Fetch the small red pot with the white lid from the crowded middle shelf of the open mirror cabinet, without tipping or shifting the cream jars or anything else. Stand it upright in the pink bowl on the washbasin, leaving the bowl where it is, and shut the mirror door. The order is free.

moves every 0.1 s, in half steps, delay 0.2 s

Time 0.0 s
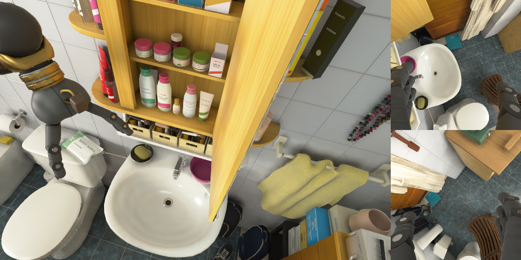C550 R392626114538591487416529454126t500425645i523574647m500574647r477574647e289573094 L455598321535590475435504424126t500576645i523426647m500426647r477426647e364583366

hold
Li500498499r500498499
Li500490495r500490495
Li500486493r500486493
R500500500 L500500500i500480489r500480489
Li500485491r500485491
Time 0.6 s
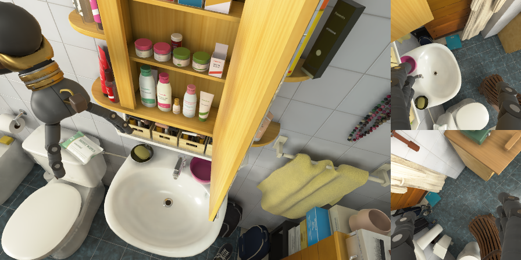C550 R392626114538591487416529454126t500425645i523574647m500574647r477574647e289573094 L455598322536590475435504424126t500576645i523415641m500426647r477415641e364583366

Li500487491r500487491
Li500491493r500491493
hold
Lt500499500m500501500
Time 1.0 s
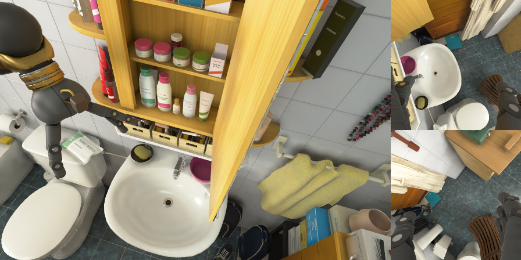C550 R392626114538591487416529454126t500425645i523574647m500574647r477574647e289573094 L455598322535590475435504424126t500576645i523400631m500426647r477400631e364583366

L507492500493496500500t500491500m500509500
L518480502479490501500t500488500m500512500
L532468505465484501500t500489500m500511500
L545454507450478499500t500491499m500511499
L553446509439474501500t500493500m500511500
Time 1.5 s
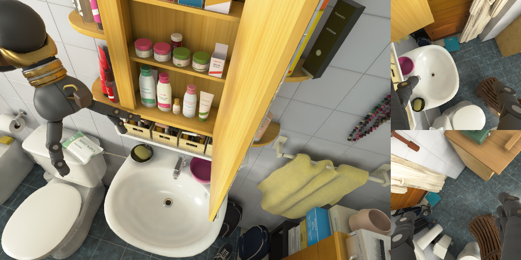C550 R392626114538591487416529454126t500425645i523574647m500574647r477574647e289573094 L459594322537586464440492420110t500565645i523398630m500438647r477398630e364581366

L559444510433472503500t500494500m500511500
L560444509430472502500t500494500m500512500
L560444509430472502500t500493499m500512500
L559442510428472503500t500492499m500512500
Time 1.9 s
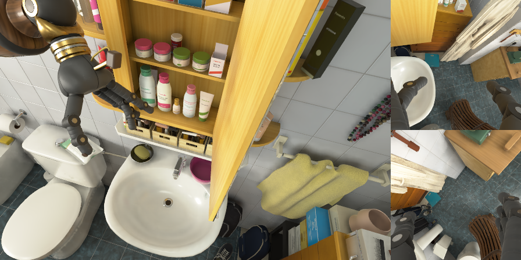C550 R392626114538591487416529454126t500425645i523574647m500574647r477574647e289573094 L470583323544566439455457422091t500558646i523398630m500449647r477398630e368581365

L559442510428472503500t500491500m500505500
L559444510429472505500t500491500m500505500
L559444510428472506500t500491500
L557444511427472504500t500491500m500503500
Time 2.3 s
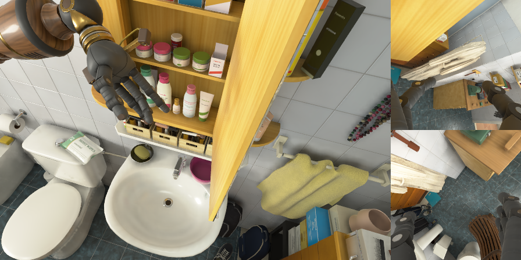C550 R392626114538591487416529454126t500425645i523574647m500574647r477574647e289573094 L483570324557530423472419448072t500550645i523398630m500461647r477398630e371586366

L554444513428472506500t500496500m500501500
L550446515426470507500t500496499i500501500m500512498r500501500
L545448518426470507500t500497500i500499499m500501500r500499499
L534454519435474506500t500494499i500499499m500507499r500499499
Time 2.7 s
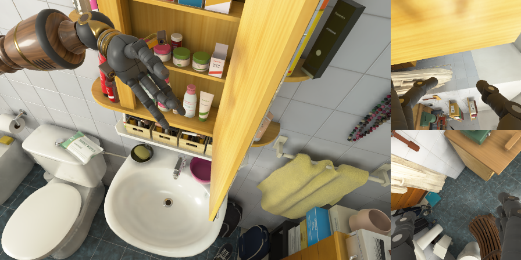C550 R392626114538591487416529454126t500425645i523574647m500574647r477574647e289573094 L497555328574489434485401500059t500542645i523399631m500465646r477399631e374592367

L523468516449478506500t500497500i500496496m500495501r500496496
L516476514457480504500
L511480514462482503500
L507488510474488505500i500498498r500498498
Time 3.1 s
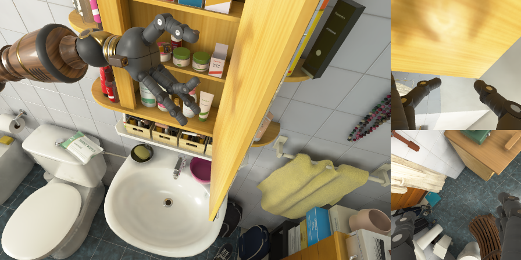C550 R392626114538591487416529454126t500425645i523574647m500574647r477574647e289573094 L503547332585469457486409538054t500538645i523400632m500466647r477400632e374595367

L504494507485494503500
L502498503489496502500
L500500504491494504500
Re498496504 L500498507492494503500r500497498
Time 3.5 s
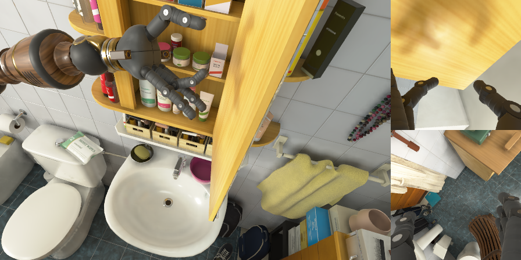C550 R392626114538591487416529454126t500425645i523574647m500574647r477574647e289574093 L505545334588466467486415551056t500538645i523401633m500464647r477401633e375596368

L499494506490496499500i500497498
L499492506490496499500r500496496
L500500504489496502500i500496496
Re500500500 L502500503491494504500e500500500
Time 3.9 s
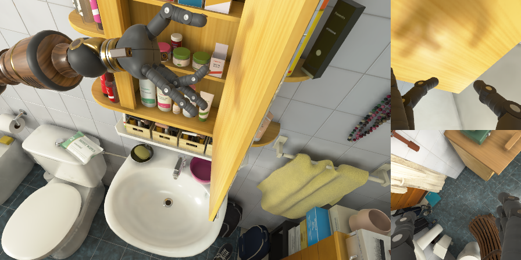C550 R392626114538591487416529454126t500425645i523574647m500574647r477574647e289573094 L505545335589465473485418556056t500538645i523400632m500464647r477400631e374596368

L500500504491494504500
L502500506491496504500
L500500507492496503500
L500496507491494501500
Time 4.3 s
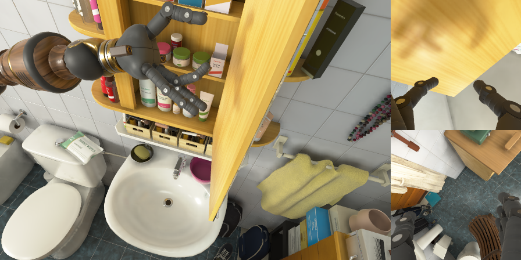C550 R392626114538591487416529454126t500425645i523574647m500574647r477574647e289573094 L505545337591465479485423562056t500538645i523397629m500464647r477397629e374596368

L498498511483492504500
L495504522468482509500
L491510534454474513500
L483518544448468515500
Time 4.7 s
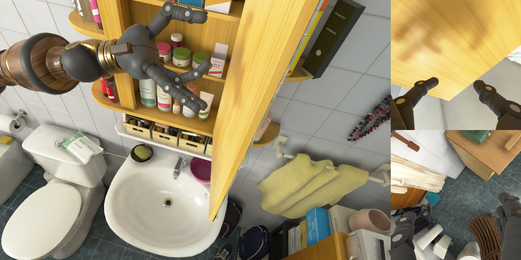C550 R392626114538591487416529454126t500425645i523574647m500574647r477574647e289573094 L505545340594467491482432571056t500538645i523397629m500464647r477397629e374596368

L474526552446464516500
L466532558447462518500
L460536564446460516500
L455540567448458515500
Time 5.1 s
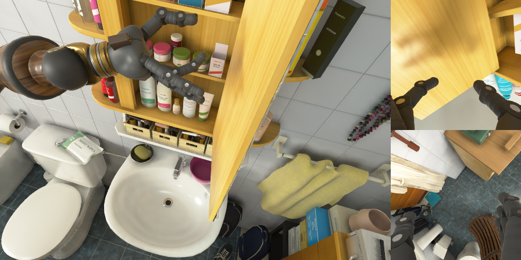C550 R392626114538591487416529454126t500425645i523574647m500574647r477574647e289573094 L500550352595482526468461586056t500538645i523397629m500464647r477397629e372594368

L451544568448458515500
L448548571449458514500
L446548575448456512500
L447550577450454511500
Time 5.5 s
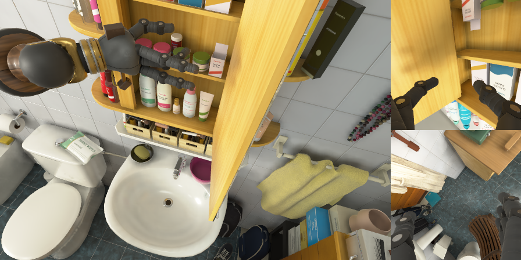C550 R392626114538591487416529454126t500425645i523574647m500574647r477574647e289573094 L492559366585504553448487584056t500538645i523397629m500464647r477397629e369588367

L446550575452454510500
L451546568457458507500
L459540558463462505500
L471532543473470506500
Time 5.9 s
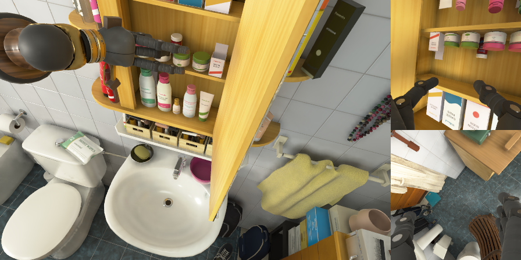C550 R392626114538591487416529454126t500425645i523574647m500574647r477574647e289573094 L479572384560536572421513560056t500538645i523397629m500464647r477397629e368583366

L479520530483478504500
L488510515492488503500
L495504503497496502500
hold
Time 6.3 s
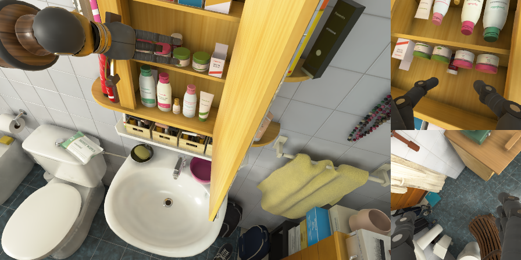C550 R392626114538591487416529454126t500425645i523574647m500574647r477574647e289573094 L474578391547548575412518544056t500538645i523397629m500464647r477397629e368579364

hold
L513502520500502500500
L529504541500504500500
L541508557500506500500
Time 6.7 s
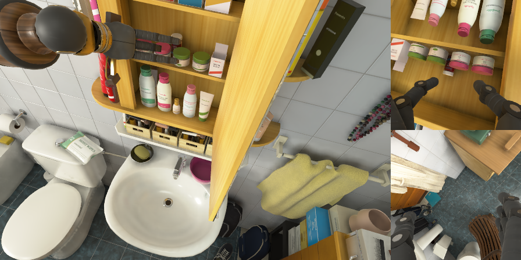C550 R392626114538591487416529454126t500425645i523574647m500574647r477574647e289573094 L475578393546549574412518543056t500538645i523397629m500464647r477397629e368579364

L548510564499508498500
L551512567501508497500
L547512565502506499500t500496500m500503500
L536512553t500497500i500501501m500506499r500501501
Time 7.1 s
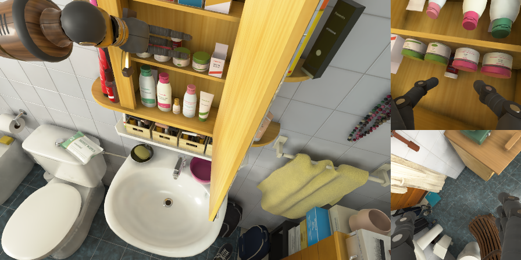C550 R392626114538591487416529454126t500425645i523574647m500574647r477574647e289574094 L483580404549549572413518547056t500538645i523397629m500464647r477397629e373575360

L528510539t500497500i500500501m500503500r500500501
L522510531t500490500m500510500
L517508522t500488500m500512500
L508504512t500488500m500510500
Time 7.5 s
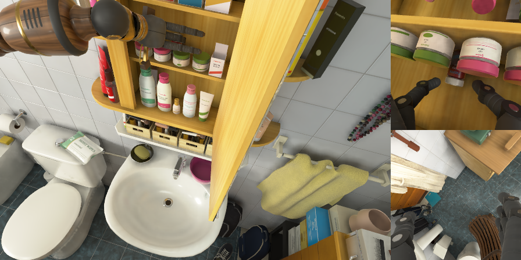C550 R392626114538591487416529454126t500425645i523574647m500574647r477574647e289573094 L492583416550549572414518548046t500534645i523397629m500469647r477397629e380571356

Lt500496499m500506498
L500500500t500493498i500502501m500512496r500502501
L500500500t500489496i500505504m500520493r500505504
L500500500500502500500t500488496i500507505r500507505
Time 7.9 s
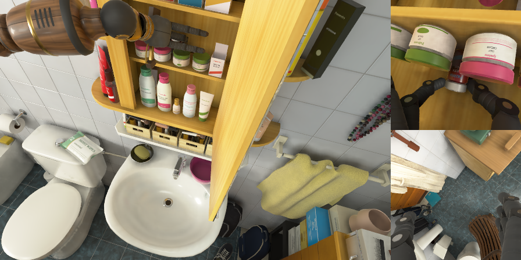C550 R392626114538591487416529454126t500425645i523574647m500574647r477574647e289573094 L493584418550549571414518548031t500526645i523399631m500477646r477399631e382571355

Lt500487496i500505504r500505504
Li500503502r500503502
Li500501501r500501501
L500498500502500499500
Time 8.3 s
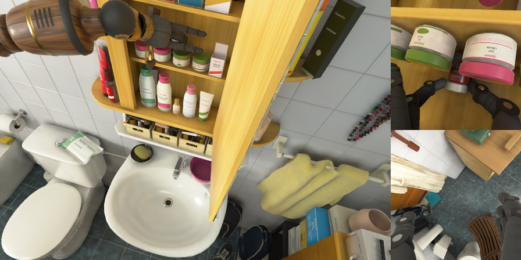C550 R392626114538591487416529454126t500425645i523574647m500574647r477574647e289573094 L493584418551548571415518549029t500525644i523410639m500479646r477410639e382572356

L498494497506500498500i500502501r500502501
L497486495512500497500
L495476492522500493500
L494468487528500492500i500503502r500503502
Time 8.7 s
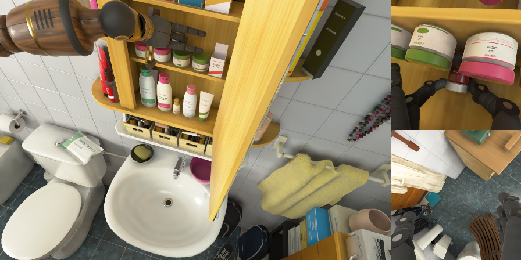C550 R392626114538591487416529454126t500425645i523574647m500574647r477574647e289573094 L493583417552544573415516550029t500525644i523412640m500479646r477412640e380573357

L494464487530500490500i500504502r500504502
L496462486528498492500
L496468483521498496500
L495476477514500496500i500503501r500503501
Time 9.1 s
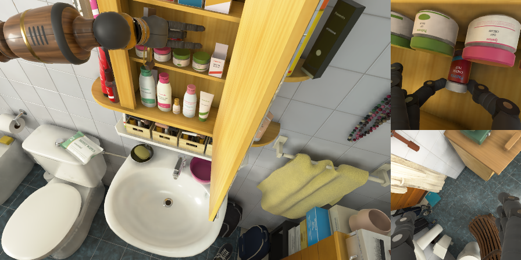C550 R392626114538591487416529454126t500425645i523574647m500574647r477574647e289573094 L492576415554527580416512553029t500525644i523415642m500479646r477415642e377577360

L489486462503500498500
L484496446494500502500i500504502r500504502
L480498432484504505500i500504502r500504502
L481498427479508509500
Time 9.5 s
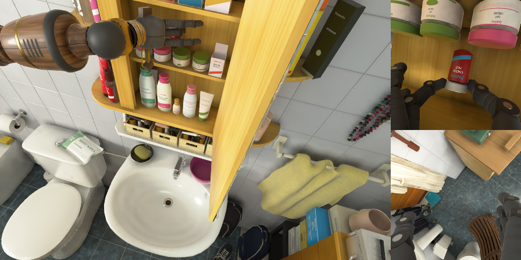C550 R392626114538591487416529454126t500425645i523574647m500574647r477574647e289573094 L490571408554520582416510553029t500525644i523419644m500479646r477419644e375577361

L484496427475510509500
L488498429473512510500
L495510434478516510500
L504520440483518506500
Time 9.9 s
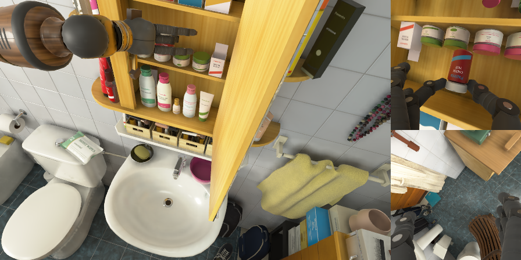C550 R392626114538591487416529454126t500425645i523574647m500574647r477574647e289573094 L487571392557536574419514556029t500525644i523422645m500479646r477422645e370570359

L509522451486518504500
L508518464491514504500
L503510479494508502500
hold
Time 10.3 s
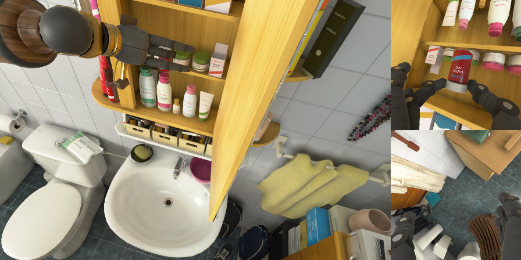C550 R392626114538591487416529454126t500425645i523574647m500574647r477574647e289573094 L488576379564547561425517564029t500525644i523422645m500479646r477422645e369569359

hold
hold
hold
hold
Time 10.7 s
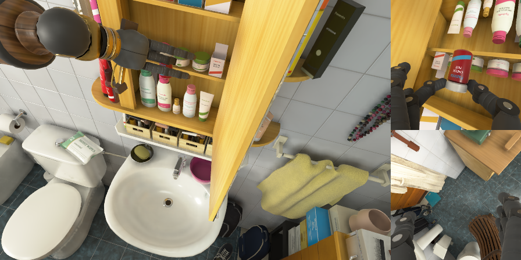C550 R392626114538591487416529454126t500425645i523574647m500574647r477574647e289573094 L488576377565548559427518566029t500525644i523422645m500479646r477422645e369570359

R500502500 L500502500
R500508500e500508500 L500508500e500510500
R499518498e499518503 L499518498e499520498
R499528498e498528504 L497528499e499530498
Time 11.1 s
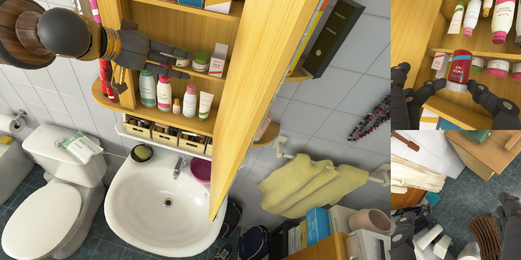C550 R392627114538591487416529454126t500425645i523574647m500574647r477574647e289574094 L488577378565548559427518566029t500525644i523422645m500479646r477422645e369570359

R500538500e500540500 L498538501e500538500
R498546501e502554492 L500546500e502546503
R498552501e506564487 L500552500e502552506
R500546500e503552493 L500544500e501546502
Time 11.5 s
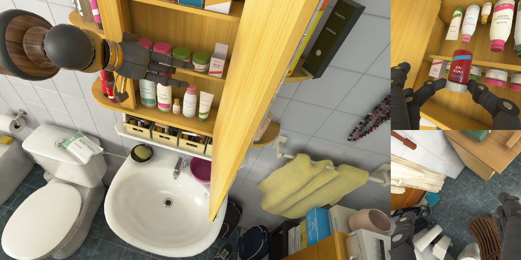C550 R392637114538591487416529454126t500425645i523574647m500574647r477574647e289583093 L488587378565549559427518566029t500525644i523422645m500479646r477422645e369579359

R499540498e500540500 L500538500e500540500
R497538499e498538501 L497538499e500538500
R498540501e500542500 L497540499e500540500
R498538501e499536503 L498538501e499538498
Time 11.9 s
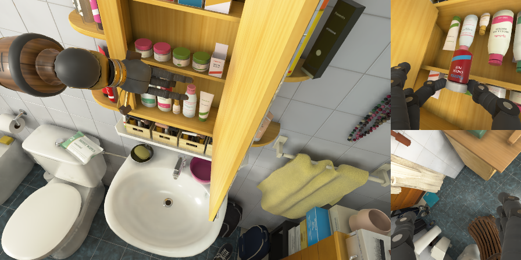C550 R392645114538591487416529454126t500425645i523574647m500574647r477574647e289594092 L488596377565548559427518566029t500525644i523422645m500479646r477422645e369589360

R500540500e499538503 L500540500e500540500
R500542500e502544499 L500542500e500542500
R500540500e500540500 L500540500e500540500
R499540498e500540500 L500538500e500538500
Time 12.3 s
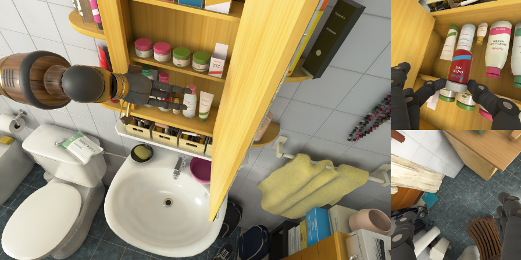C550 R392654114538591487416529454126t500425645i523574647m500574647r477574647e289603092 L488605378565548559427518566029t500525644i523422645m500479646r477422645e369598360

R499540498e501544497 L498540501e500540500
R498538501e498538501 L497538499e499538498
R500540500e498540501 L499540498e500540500
R500540500e500540500 L500540500e500540500
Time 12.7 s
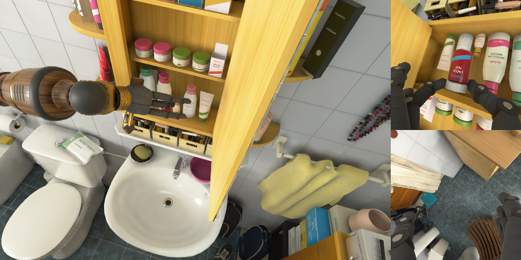C550 R392664114538591487416529454126t500425645i523574647m500574647r477574647e289612092 L488615377565548559427518566029t500525644i523422645m500479646r477422645e369607360

R500538500e499536503 L500538500e499538498
R498540501e498538501 L500538500e499538498
R498540501e500540500 L498540501e499540498
R500540500e500542500 L498538501e500540500
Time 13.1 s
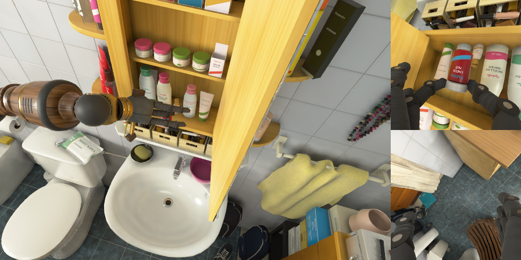C550 R392673114538591487416529454126t500425645i523574647m500574647r477574647e289621092 L488624378565548559427518566029t500525644i523422645m500479646r477422645e369616360

R499536498e498534504 L499534498e499536498
R499528498e494518513 L499528498e497528492
R500516500e496508512 L498518501e498518494
R498506501e498506504
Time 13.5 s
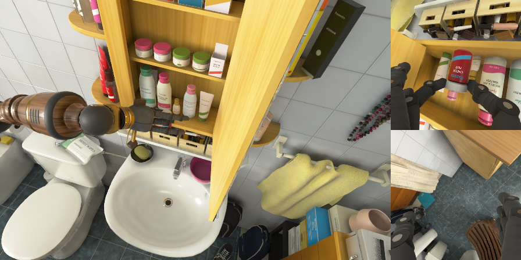C550 R392680114538591487416528454126t500425645i523574647m500574647r477574647e289628094 L488631377565548559427518566029t500525644i523422645m500479646r477422645e369624359

hold
R500502500 L499500498
hold
hold
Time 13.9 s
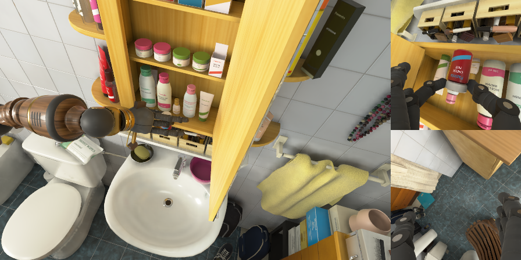C550 R392681114538591487416529454126t500425645i523574647m500574647r477574647e289628094 L488631377565548559427518566029t500525644i523422645m500479646r477422645e369625359

hold
hold
L506522498500502500500
L514548496500504500500
L523574495501508502500
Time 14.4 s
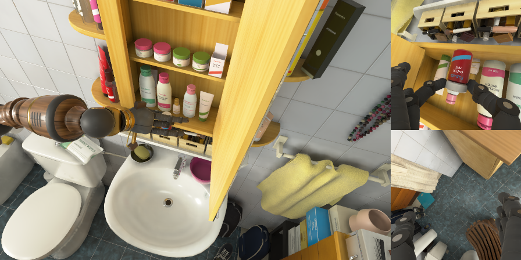C550 R392681114538591487416529454126t500425645i523574647m500574647r477574647e289628094 L489635377565548558427518566029t500525644i523422645m500479646r477422645e369626360

L527592494500510500500
L531604492500510500500
L531604489500508500500
L530594488500506500500
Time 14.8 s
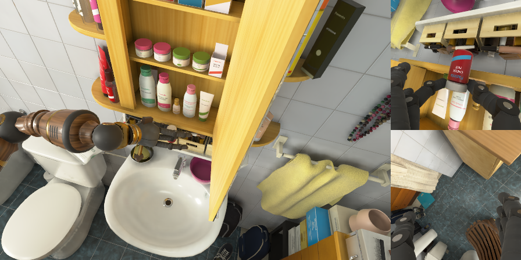C550 R392681114538591487416529454126t500425645i523574647m500574647r477574647e289628094 L494652376569549554432518571029t500525644i523422645m500479646r477422645e374646366

L527580490502504499500e530600502
L523574492e530602495
L525574491
L528574492500500500500
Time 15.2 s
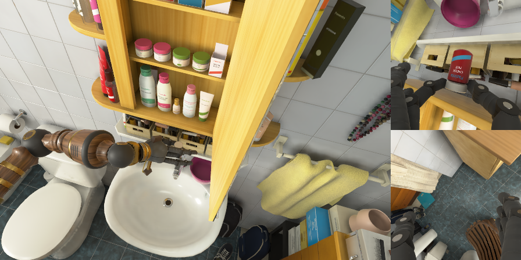C550 R392681114538591487416529454126t500425645i523574647m500574647r477574647e289628094 L500671373571548552434518573029t500525644i523422645m500479646r477422645e381669367

L531576492
L537584495
L544592498500498500500
L547588506
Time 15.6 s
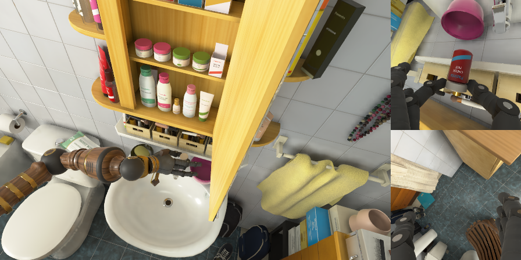C550 R392681114538591487416529454126t500425645i523574647m500574647r477574647e289628094 L509691372570549552434518573029t500525644i523422645m500479646r477422645e389691361

L548578515
L545566526500500500500
L544556531498500501500
L536540529497500502500
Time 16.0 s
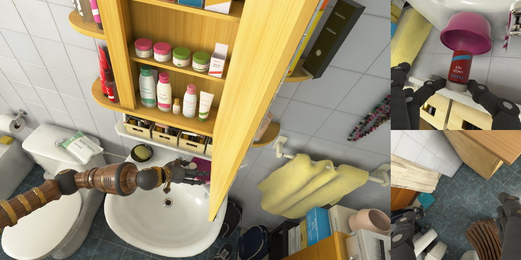C550 R392681114538591487416529454126t500425645i523574647m500574647r477574647e289628094 L519707375570549552433518572029t500525644i523422645m500479646r477422645e397706350

L527528523497502502500
L513512513
L502500506500500500500
hold
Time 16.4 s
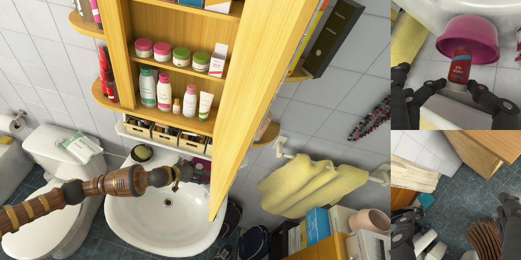C550 R393681114538591487416529454126t500425645i523574647m500574647r477574647e289628094 L525713379569552550434518573029t500525644i523422645m500479646r477422645e402708344

hold
L500500500
hold
L507506507
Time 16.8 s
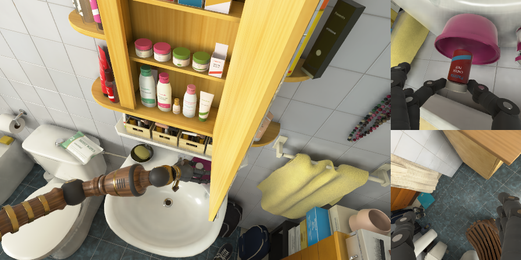C550 R392681114538591487416529454126t500425645i523574647m500574647r477574647e289628094 L524713379569551551433518572029t500525644i523422645m500479646r477422645e402708344

L519518519
L533534529
L542548535t500486496m500517495
L543556534
